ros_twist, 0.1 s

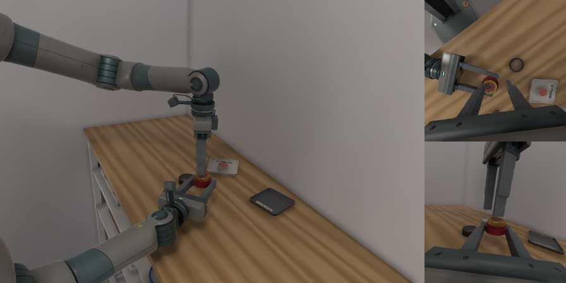R 646 127 885, 74 67 -4, 67 -74 0, 56. L 640 143 939, 0 0 -100, 37 93 0, 60. Base. Camera 255 -688 1433, 41 81 -41, 90 -43 5

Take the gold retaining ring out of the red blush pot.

right_twist: {linear: {x: 0.000, y: 0.000, z: 0.000}, angular: {x: 0.00, y: 0.00, z: 0.00}}
right_gripper: {position: 0.046}
left_twist: {linear: {x: 0.000, y: -0.034, z: -0.056}, angular: {x: 0.01, y: 0.01, z: -0.30}}
left_gripper: {position: 0.060}
cmd_vel: {linear: {x: 0.000, y: 0.000}, angular: {z: 0.00}}
